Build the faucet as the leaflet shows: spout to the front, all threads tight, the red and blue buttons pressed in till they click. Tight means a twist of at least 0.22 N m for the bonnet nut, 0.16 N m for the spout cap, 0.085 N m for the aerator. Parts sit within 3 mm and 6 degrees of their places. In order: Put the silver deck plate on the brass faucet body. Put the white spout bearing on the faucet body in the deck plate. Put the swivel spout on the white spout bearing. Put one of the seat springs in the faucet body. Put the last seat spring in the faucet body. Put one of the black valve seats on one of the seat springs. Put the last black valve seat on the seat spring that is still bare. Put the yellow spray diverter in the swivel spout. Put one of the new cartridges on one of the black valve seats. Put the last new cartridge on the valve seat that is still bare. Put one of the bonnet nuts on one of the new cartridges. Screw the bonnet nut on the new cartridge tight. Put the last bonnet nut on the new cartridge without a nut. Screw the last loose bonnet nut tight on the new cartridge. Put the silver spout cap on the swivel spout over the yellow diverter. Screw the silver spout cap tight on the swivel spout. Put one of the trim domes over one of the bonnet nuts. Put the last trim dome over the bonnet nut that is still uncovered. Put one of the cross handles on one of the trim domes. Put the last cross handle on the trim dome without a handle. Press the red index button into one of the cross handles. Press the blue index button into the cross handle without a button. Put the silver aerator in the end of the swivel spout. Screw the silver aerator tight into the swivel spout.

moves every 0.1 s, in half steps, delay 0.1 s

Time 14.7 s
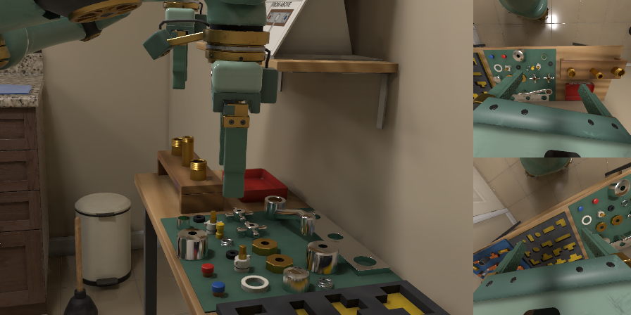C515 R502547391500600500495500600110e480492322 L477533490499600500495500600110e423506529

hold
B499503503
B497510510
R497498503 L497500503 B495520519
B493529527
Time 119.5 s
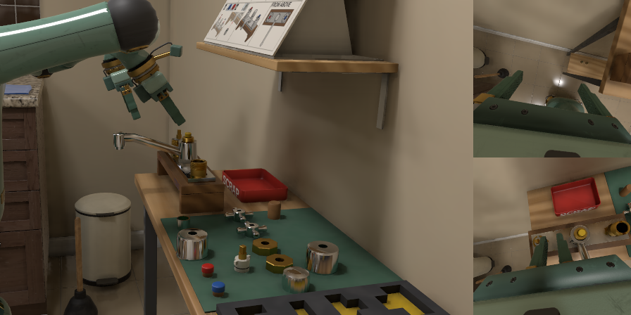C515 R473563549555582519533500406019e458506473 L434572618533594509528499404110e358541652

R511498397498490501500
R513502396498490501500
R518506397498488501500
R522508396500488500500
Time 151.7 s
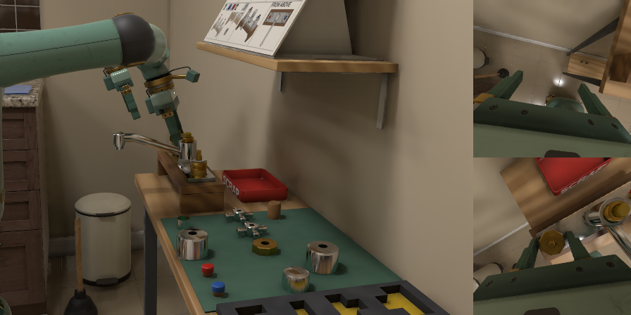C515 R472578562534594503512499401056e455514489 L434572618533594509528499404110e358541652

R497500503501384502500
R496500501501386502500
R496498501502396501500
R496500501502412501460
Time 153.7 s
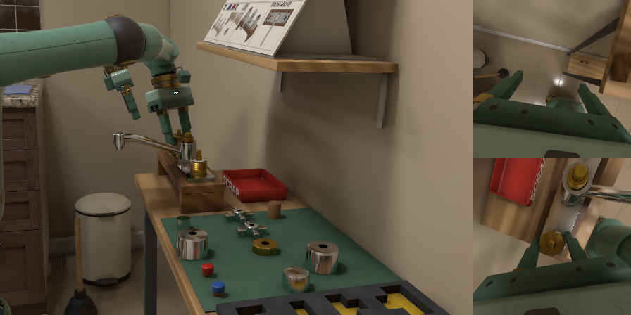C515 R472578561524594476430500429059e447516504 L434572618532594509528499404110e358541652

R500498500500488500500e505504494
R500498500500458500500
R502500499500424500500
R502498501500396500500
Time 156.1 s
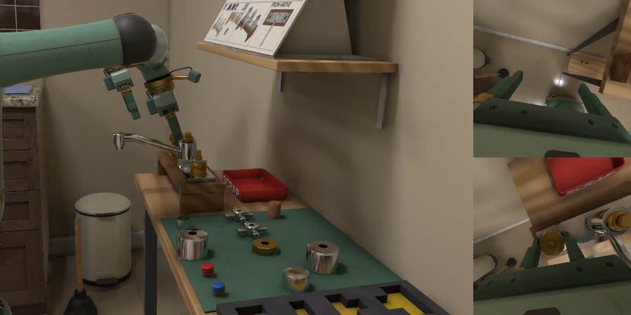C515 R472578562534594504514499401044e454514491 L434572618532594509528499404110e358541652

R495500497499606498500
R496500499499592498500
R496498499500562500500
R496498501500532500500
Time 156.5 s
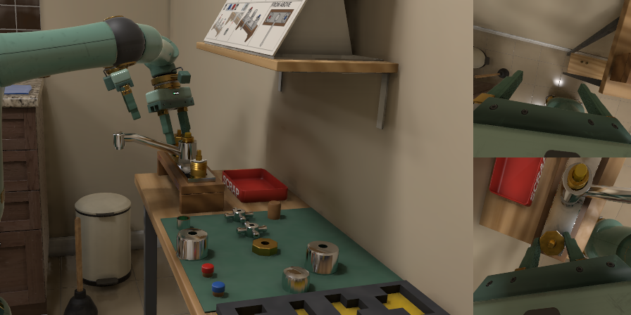C515 R472578561526594477436499423044e447516504 L434572618532594509528499404110e358541652

R496498501499514498500
hold
hold
R496498501502500499514
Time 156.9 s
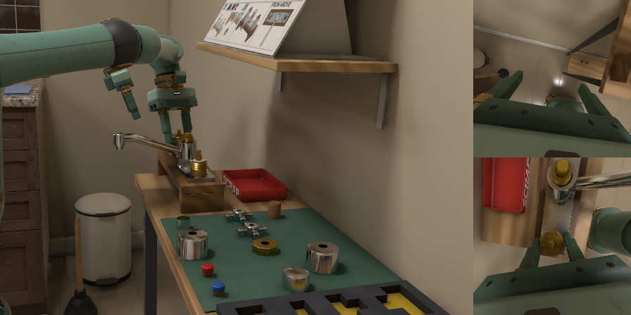C515 R472578561521594472421500439044e445517507 L434572617532594509528499404110e358541652

R498498501502494499512
R498498501502478499500
R500498500502456499500
R502498499502424499500
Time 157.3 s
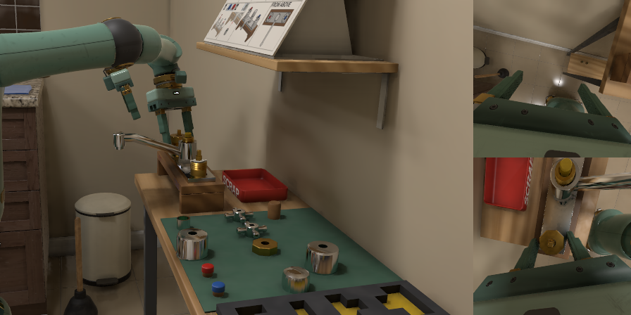C515 R472578562523594475426500433056e446516505 L434572618533594509528499404110e358541652

R502498501500398500500
R501498504500386500500
R499498504502384499500
R499500502502384499500
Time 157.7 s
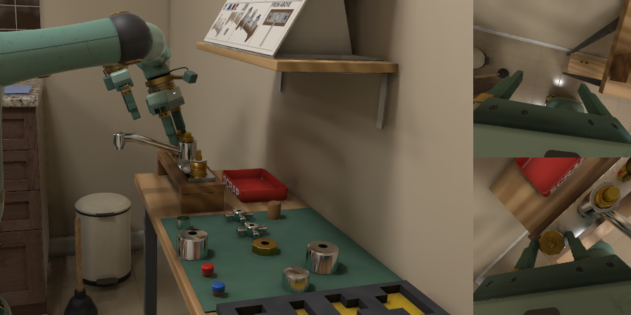C515 R472578562534594496489500401056e453514493 L434572618533594509528499404110e358541652

R497500503500384500500
R497498503500384500500
R497498503500386500500
R497500503502396499500
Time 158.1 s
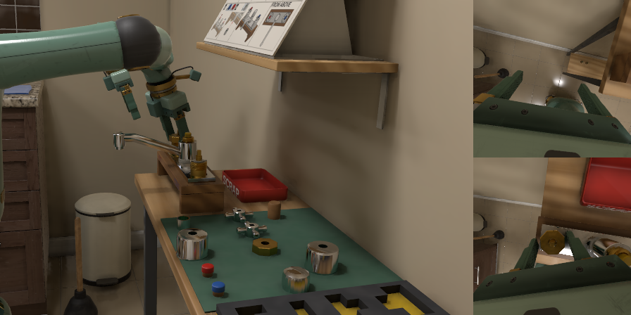C515 R472578563524594524571500429056e459515479 L434572618533594509528499404110e358541652

R498500501502412499460
R498500501500442500460
R496498501501472502460
R498498501501512502490
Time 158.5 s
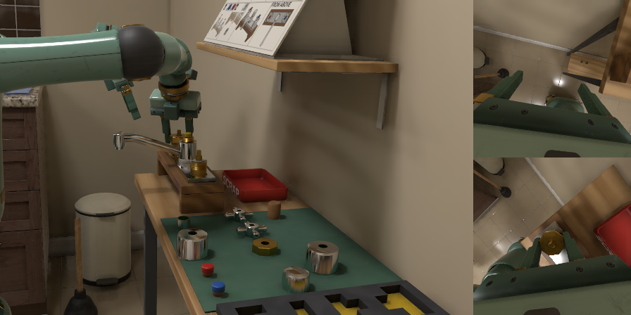C515 R471578563505594534599499486042e460519473 L434572618532594509528499404110e358541652

R499500498500548500490
R501500498500580500490e497492511
R501500496499606502500
R501500496499616502500
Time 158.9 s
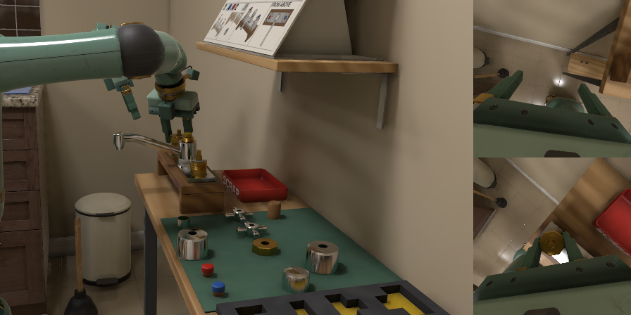C515 R472578563515594531590500457042e460518475 L434572618532594509528499404110e358541652

R499500496501618502500
R498500494501618502500
R498500494501620502500
R496500495501620502500
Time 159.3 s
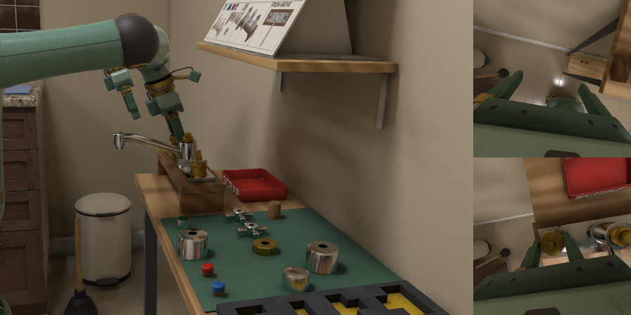C515 R472578562534594508524500403042e456514487 L434572618532594509528499404110e358541652

R494500495501616502500
R494500495500606500500
R495500497500590500514
R495500497500558500500
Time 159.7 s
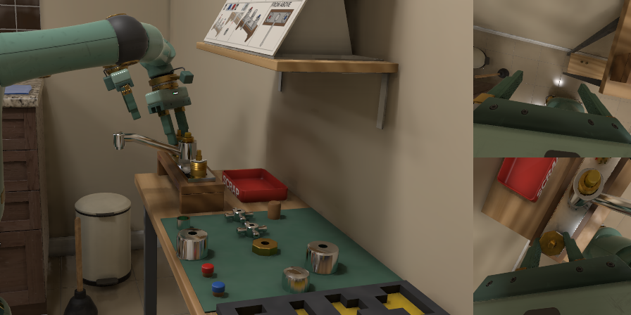C515 R472578561528594480442500419042e449515501 L434572618532594509528499404110e358541652

R498500499500524500500
R500498500502490499500
R500498500502458499500
R500498500500424500500
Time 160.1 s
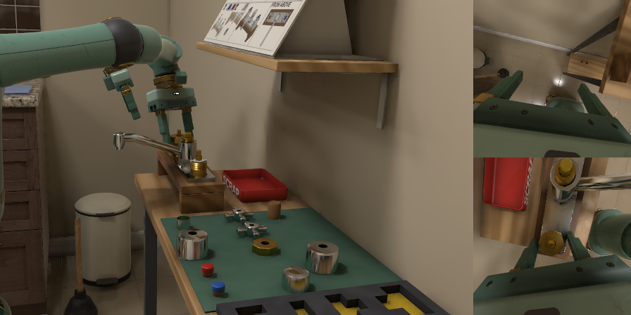C515 R472578561523594475426500433056e447516505 L434572618532594509528499404110e358541652

R501498502499396498500
R501498504501384498500
R501498504502384499500
R499500504500384500500
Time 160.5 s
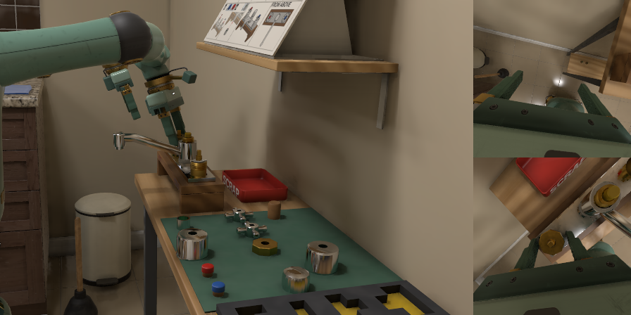C515 R472578562535594496489500401056e453513493 L434572618533594509528499404110e358541652

R497500505500384500500
R497498503500384500500
R496498501500386500500
R496500501500396500500
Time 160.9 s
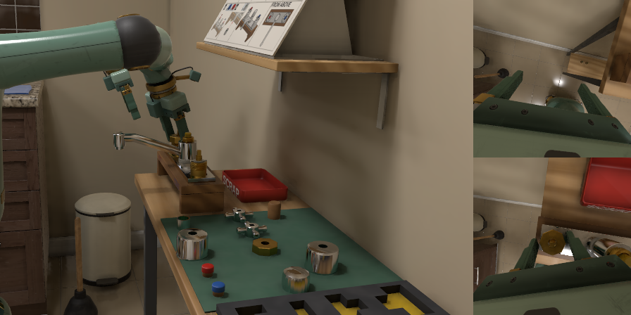C515 R472578563525594524571500429056e459515479 L434572618533594509528499404110e358541652

R499500502502412501460
R499498502502442501460
R500500500500474500460
R498500499500512500490
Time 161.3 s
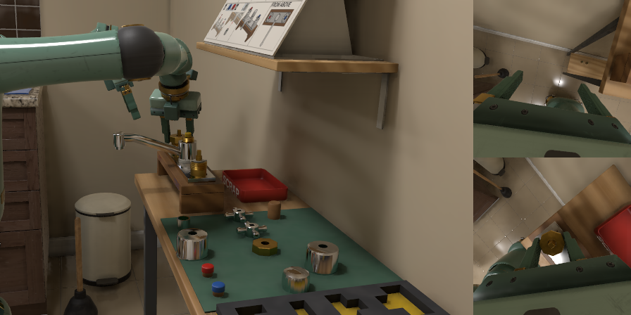C515 R471578563506594534599500483045e460519473 L434572618533594509528499404110e358541652

R499500498500546500490
R501500498498580501490e496492516
R501500498499606502500
R501500496501616502500
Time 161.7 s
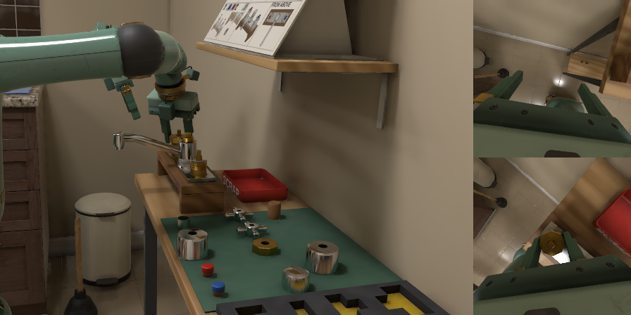C515 R472578563515594531590500457045e460518475 L434572618532594509528499404110e358541652

R499500496500618500500
R498500494501620502500
R498500494501620502500
R496500495500620500500
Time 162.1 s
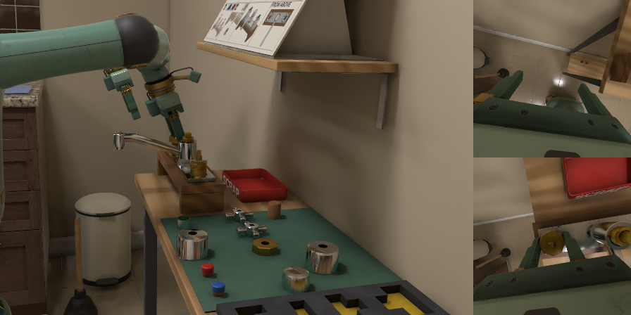C515 R472578562533594508523500403045e456514487 L434572618532594509528499404110e358541652

R496500495500616500500
R494500495500606500500
R495500497500590500500
R495500497501562502500
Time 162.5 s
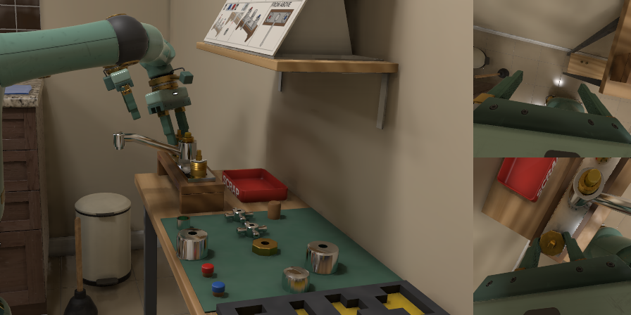C515 R472578562530594483449500414045e449515501 L434572618532594509528499404110e358541652

R496500499500534500500
R496500499500514500500
hold
hold
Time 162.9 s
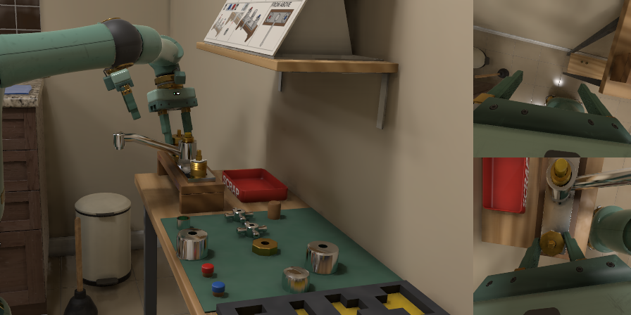C515 R472578561521594473420501440045e446517506 L434572618532594509528499404110e358541652

R496500499501496502514
R496500499499490502511
R498498501500476500500
R501498502500454500500
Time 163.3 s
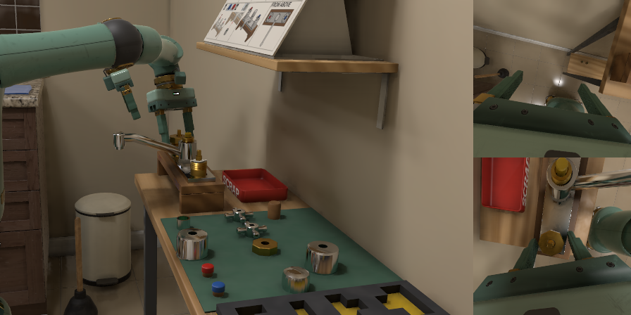C515 R472578561521594473422500438056e446517506 L434572618532594509528499404110e358541652

R502498501500422500500
R502498501502396499500
R501498502502386499500
R499500504502384499500
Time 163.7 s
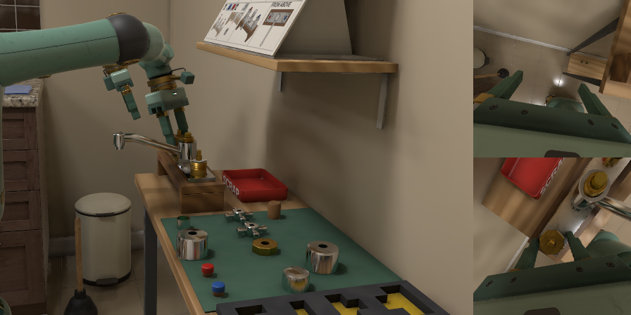C515 R472578562532594489467500405056e451514497 L434572618533594509528499404110e358541652

R499500504502384499500
R499500502500386500500
R497498503500386500500
R495498504501386502500
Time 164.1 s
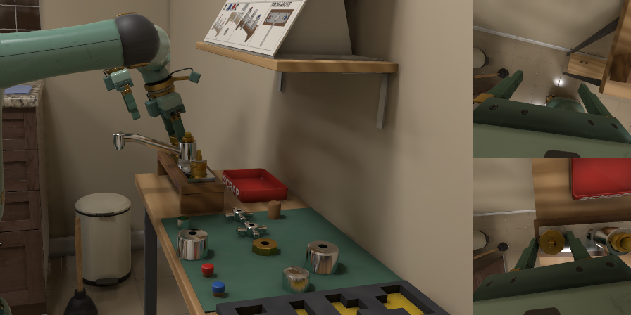C515 R472578563529594518553500415056e458514482 L434572618533594509528499404110e358541652

R497500503502396501500
R498500501502412501460
R498498501502440499460
R496498501500472500460
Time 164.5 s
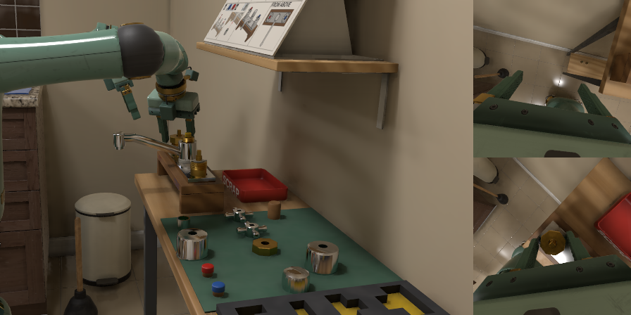C515 R471578563507594533598500478046e460518474 L434572618533594509528499404110e358541652

R498498501500512500490
R498498501500546500490
R499500498498580501490
R499500498498606501500
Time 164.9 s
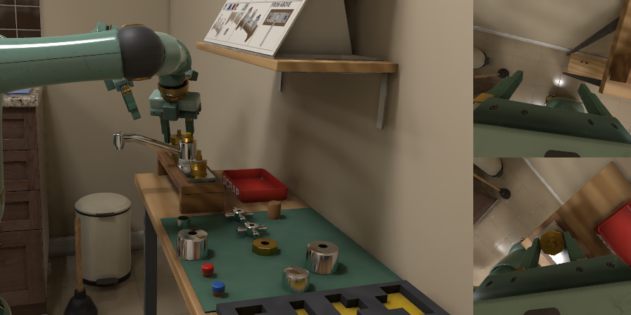C515 R471578563509594533597500474045e460518474 L434572617532594509528499404110e358541652

R501500496500618500500
R499500496500620500500
R499500496498620501500
R498500494500618500500
